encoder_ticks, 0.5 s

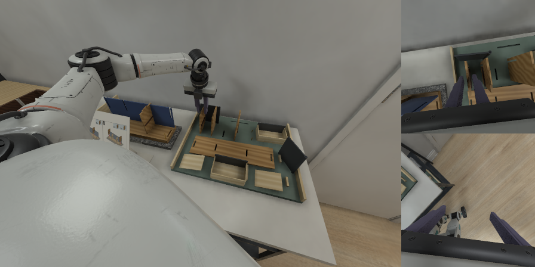R joints 121 80 -91 117 -71 114 -114, 330 -380 1121, 0 0 -100, -42 -91 0, 128. L joints 90 61 -94 81 -101 75 50, 564 450 939, 23 12 -97, 47 -89 0, 24. Torso joints 392. Base. Head 43 45. Camera 130 56 1364, 52 48 -71, 68 -73 0
3426,2963,1013,3381,1243,3341,748,128,3066,2742,975,2971,899,2907,2614,24,392,0,0,2048,2537,2559

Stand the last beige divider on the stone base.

3426,2964,1013,3381,1243,3341,748,128,3022,2736,966,2963,883,2856,2624,24,393,0,0,2048,2536,2559
